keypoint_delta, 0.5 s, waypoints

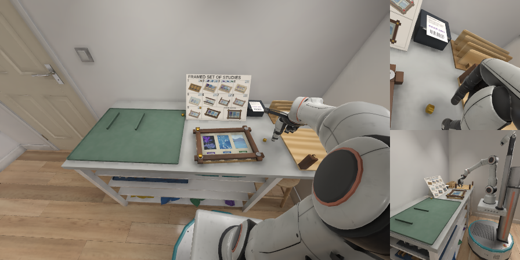R 442 528 487, 1 100 -1, 54 0 84, 17, tips 21 39 176, 21 94 178, 9 62 105, -14 57 94, -31 56 85. Base. Camera 609, 0 71 71, 100 0 0

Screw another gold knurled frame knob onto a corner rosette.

R417546547624457439619456452t500500500i501500500m500500500r500500501l500500500 B500500500
